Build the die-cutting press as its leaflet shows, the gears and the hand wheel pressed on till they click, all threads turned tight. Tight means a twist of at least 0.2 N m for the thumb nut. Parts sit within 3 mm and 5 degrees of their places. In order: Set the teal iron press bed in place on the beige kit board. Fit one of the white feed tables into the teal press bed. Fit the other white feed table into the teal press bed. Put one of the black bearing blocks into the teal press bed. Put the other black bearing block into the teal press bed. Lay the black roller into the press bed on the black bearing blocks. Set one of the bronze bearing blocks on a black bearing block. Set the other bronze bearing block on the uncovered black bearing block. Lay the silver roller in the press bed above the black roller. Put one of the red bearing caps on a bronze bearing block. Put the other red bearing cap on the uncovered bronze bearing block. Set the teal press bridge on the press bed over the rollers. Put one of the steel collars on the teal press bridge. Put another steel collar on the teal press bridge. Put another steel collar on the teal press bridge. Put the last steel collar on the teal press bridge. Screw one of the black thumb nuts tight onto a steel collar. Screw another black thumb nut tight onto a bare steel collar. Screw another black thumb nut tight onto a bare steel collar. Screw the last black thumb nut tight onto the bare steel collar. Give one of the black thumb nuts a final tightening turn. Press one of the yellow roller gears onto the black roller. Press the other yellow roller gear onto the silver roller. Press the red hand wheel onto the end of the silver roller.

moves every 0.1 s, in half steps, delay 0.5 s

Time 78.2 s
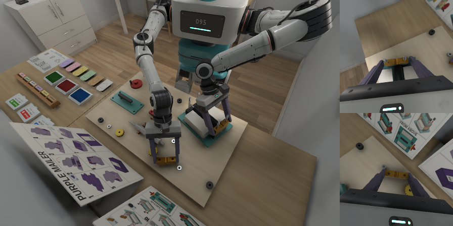C554 R489658300502587451400500497079e467590405 L548647331531586460421500439093e593553359

R551434597503472499500 L535424499525522505460
R549436596501472498500 L545450498536534506460
R549436596500472500500 L549468498540542511500
R549434596500472500500 L552480497541544514465
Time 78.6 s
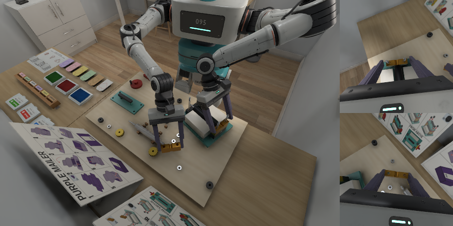C554 R495647312508587452401500485079e453582410 L549639331531586460421500439093e596549360

R551432597499472497500 L557490497537546516500
R550438595499474497500 L557508497532542516500
R548446591498476499500e487468523 L555532496524534514500
R538468572498480499500e491480516 L541548496515522511500
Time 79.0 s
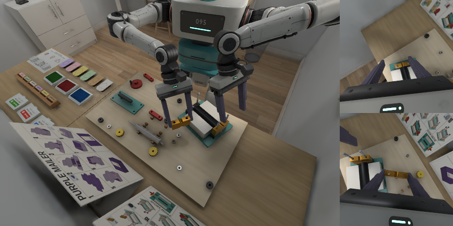C554 R506633333517587455406500465079e442573418 L556622331523593471412506452074e613546364

R520502541e494500506 L523550497
R509524517501496498500e496510500 L507536499
R503524506 L502516501
R501516503 L500504500
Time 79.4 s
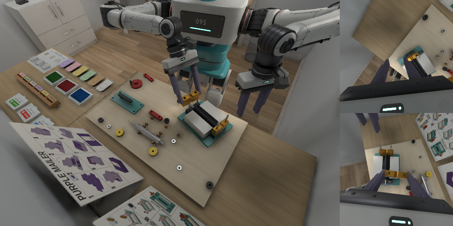C554 R517619355527587458416500446079e436567424 L568620330505600494401504485041e632556367

R500510500 L500500500
R500504500
R500500500
hold
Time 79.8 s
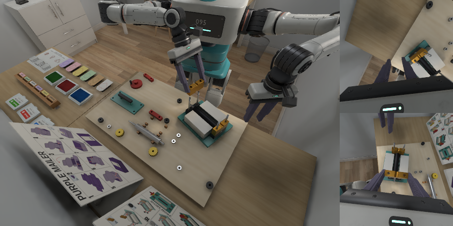C554 R522619365530587461421500439079e435565426 L574630329500600500400500495039e639563368

hold
hold
hold
hold
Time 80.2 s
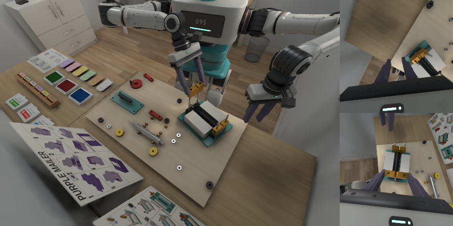C554 R522622365531587461421500439079e435567425 L574630329500600500400500495039e639563368

hold
L500502500
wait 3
R497500501
R497504501
R497510501
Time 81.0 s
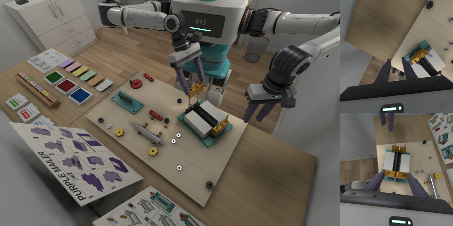C554 R522622365531587461421500439079e435567425 L574630329500600500400500495039e639563368

R500512500
R500514500
R500512500
R499506502
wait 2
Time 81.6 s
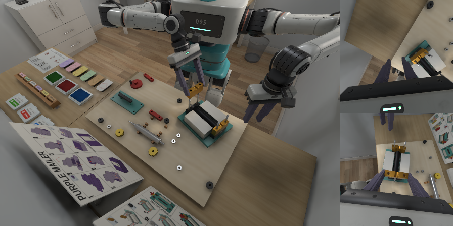C554 R522623365531587461421500439079e434568425 L574631329500600500400500495039e639563368

hold
R500508500
R500516500
R500520500498500499500
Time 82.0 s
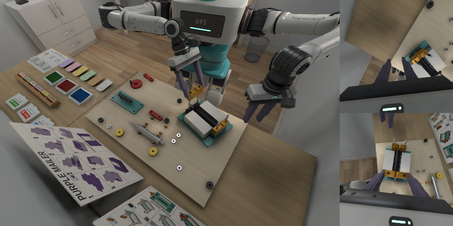C554 R522626365531587461421500439079e434569425 L574631329500600500400500495039e639563368

R500518500
R499510502
hold
hold
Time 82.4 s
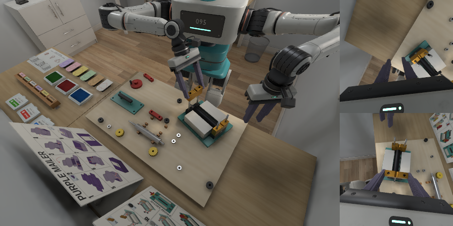C554 R522628365531587461421500439079e434570425 L574631329500600500400500495039e639563368

R503506504
R504500505
R501500507
R497498505
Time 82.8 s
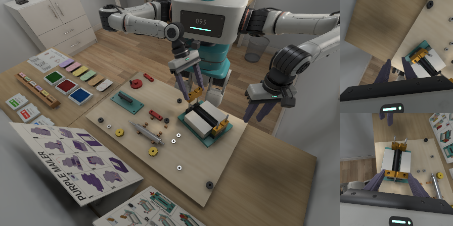C554 R522630365531586459421499439080e434571425 L574630329500600500400500495039e639563368

R496496500
R495496497
R498496495
R503496495
R505496498
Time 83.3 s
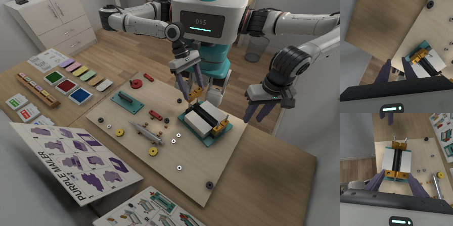C554 R522630365530586460421500439080e434571425 L574631329500600500400500495039e639563368

R506498501
R503502502
R499504502
R499504502
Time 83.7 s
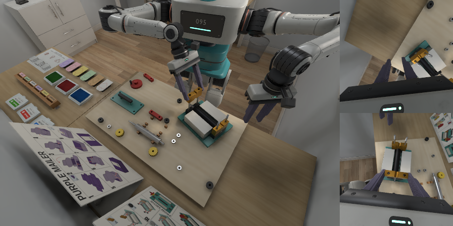C554 R522630365531586461421501439079e433572425 L574630329500600500400500495039e639563368

hold
hold
R500496500
hold
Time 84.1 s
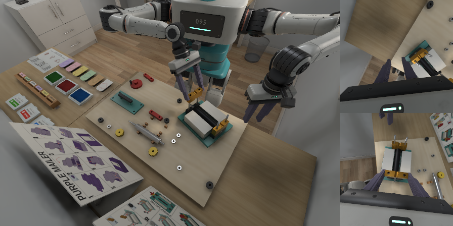C554 R522631365530587460421500439079e434571424 L574630329500600500400500495039e639563368

hold
R500520500
R500544500
R500556500
R500554500e503524495
R500542500e502516497
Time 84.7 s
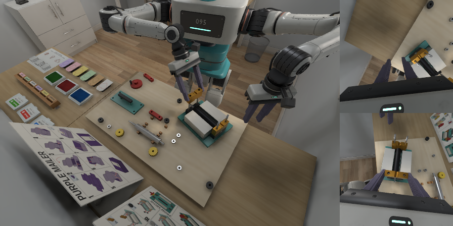C554 R522631365531586460421500439079e434572425 L574631329500600500400500495039e639563368

R499528502
R499512502
hold
hold
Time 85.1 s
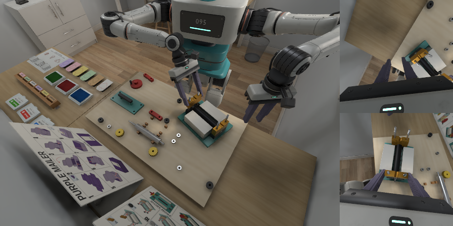C554 R522641365531586460421500439080e433577424 L574631329500600500400500495039e639563368

hold
R500502500502500501514
hold
R500502500500500500500
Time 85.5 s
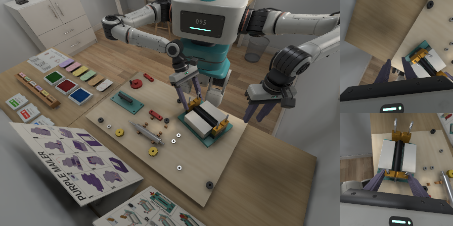C554 R522647365531586460421500439079e433580424 L574630329500600500400500495039e639563368

hold
hold
hold
R500496500
R500474500
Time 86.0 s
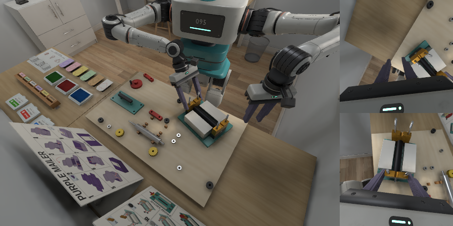C554 R522647365531587460421500439079e434579423 L574630329500600500400500495039e639563368

R500446500
R500414500
R495392497500502500500
R477398487505510496500
R460422478511520492460
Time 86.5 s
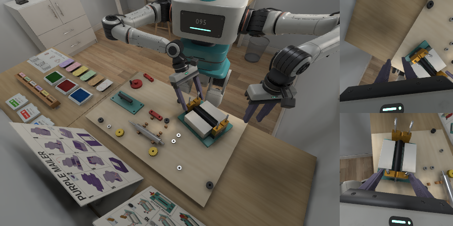C554 R522647365531586460421500439093e434580423 L574631329500600500400500495039e639563368

R455460475517536486460
R457492474521548482460
R457510474524554481460e494500506
R458518477525556480500
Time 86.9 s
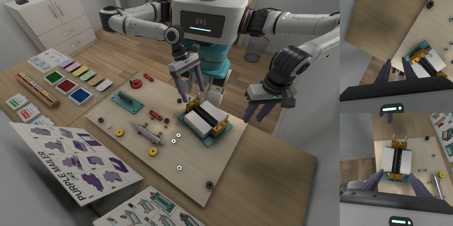C554 R522629364531586460420500439093e434571425 L574631329500600500400500495039e639563368

R460522478524558481500
R460524478523558483500
R460524478523556483500
R460524478523556483500
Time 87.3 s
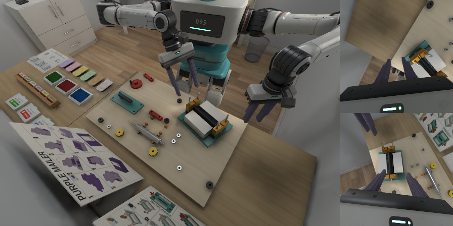C554 R512619359529588463409515462064e432567428 L574630329500600500400500495039e639563368

R460524478522558485500
R462524478521558487500
R462522478521558487500e506500494
R460522478521558487500e507500492
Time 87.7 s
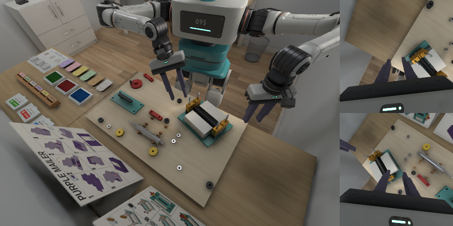C554 R503623354527591467405531509045e431569428 L574630329500600500400500495039e639563368

R461522476520558488500e507504492
R462524478520560488500e509508489
R460524478520560488500e512504486
R460524478519560490500
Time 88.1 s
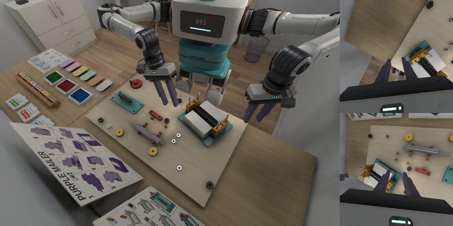C554 R494629350525593472424537553045e431571427 L574630329500600500400500495039e639563368

R462522478518560492500
R462522478518560492500
R462524478518560492500
R460524478518560492500
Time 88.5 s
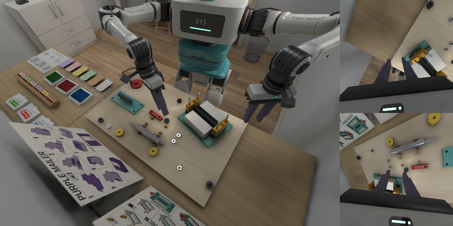C554 R486634345522595477460531586045e433572425 L574631329500600500400500495039e639563368

R462522478517558494500
R465520480515554497500
R474516485511542497500
R483510490505528498500
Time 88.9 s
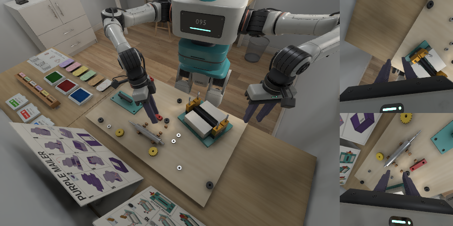C554 R477639340520596482505518598045e436573422 L574630329500600500400500495039e639563368

R490504494503514499500
hold
R501500498 L500500500
hold
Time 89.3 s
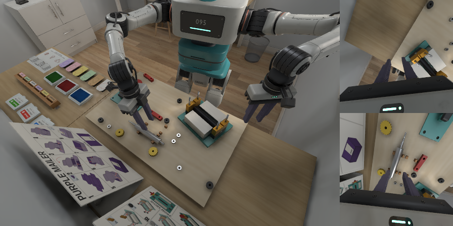C554 R468644335518597487548503588045e441576418 L574630329500600500400500495039e639563368

hold
hold
hold
hold
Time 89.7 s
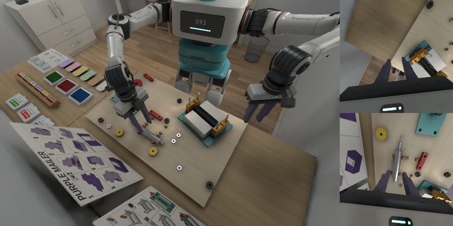C554 R466645334517598487560500580045e442577417 L574630329500600500400500495039e639563368

R500502500
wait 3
R500520500502502501500
R500540500
R500558500
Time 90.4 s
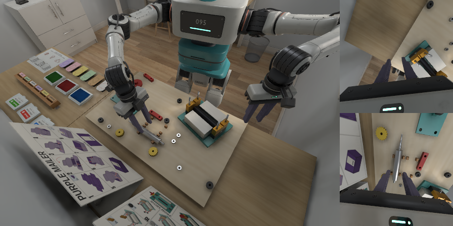C554 R466645334517598487559500581045e443577417 L574630329500600500400500495039e639563368

R500566500
R500556500
R501536498
R500516500
hold
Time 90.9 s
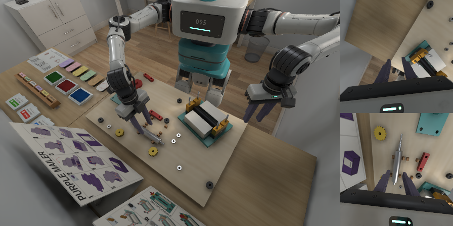C554 R466650334517598488560500580045e443579416 L574630329500600500400500495039e639563368

hold
R498498499500500500460
R498500499500500500460
R501500498500500500460
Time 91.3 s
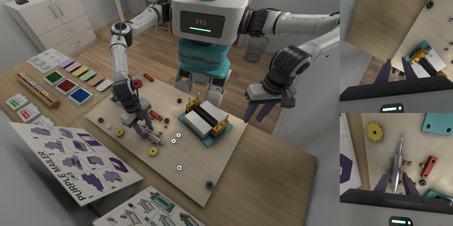C554 R466661334517598488560500580045e443585415 L574630329500600500400500495039e639563368

R500500500500500500460
hold
hold
hold
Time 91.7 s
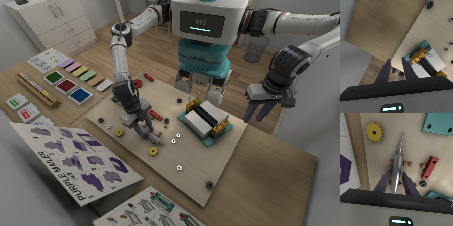C554 R466662334517598488560500580045e443585415 L574630329500600500400500495039e639563368

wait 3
R502478501
R503452499
R510420499
R523400504
R543404510499502502500
R563422515500506500500e509446505
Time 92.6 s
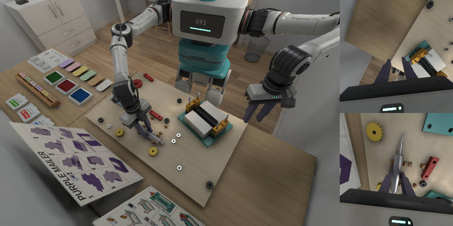C554 R466662334517598488560500580029e443585415 L574630329500600500400500495039e639563368

R579444519500510500500
R585456520500512500500
R591466521498510499500
R590468519499510497500
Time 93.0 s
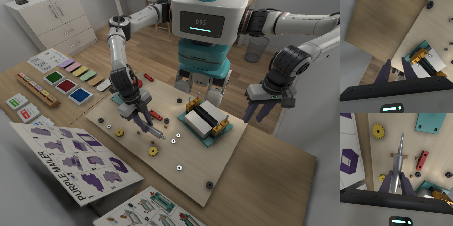C554 R469645334516598488560500580029e443578416 L574630329500600500400500495039e639563368

R591468521501512498500
R591468521500512500500
R591468521500510500500
R591468521498510499500
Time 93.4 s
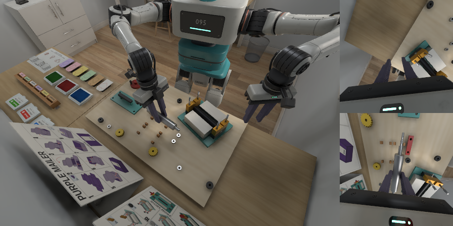C554 R487635338514598487566500575029e446568416 L574631329500600500400500495039e639563368

R591470521498512499500
R589480522499510497500
R579506519501508498500
R565534516500506500500
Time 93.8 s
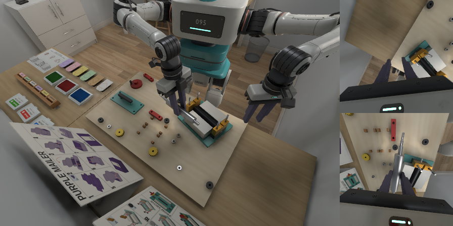C554 R507629343513598486573500569029e453563414 L574631329500600500400500495039e639563368

R539544508
R514540503
R501524503
R499512502
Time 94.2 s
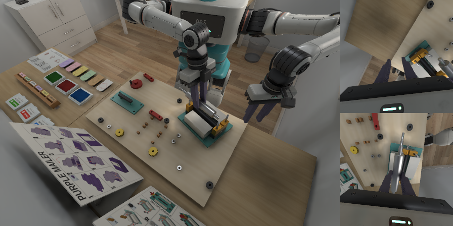C554 R527625347513598484578500563029e464558411 L574630329500600500400500495039e639563368

hold
R500496500
hold
hold
